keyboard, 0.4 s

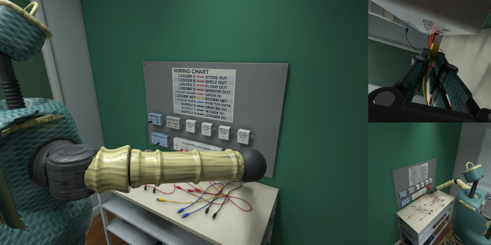R 130 655 1115, -77 0 64, 0 100 1, 11. Camera 766, -1 34 94, 100 2 0

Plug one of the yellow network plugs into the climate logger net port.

> d6 f1 w9 x11
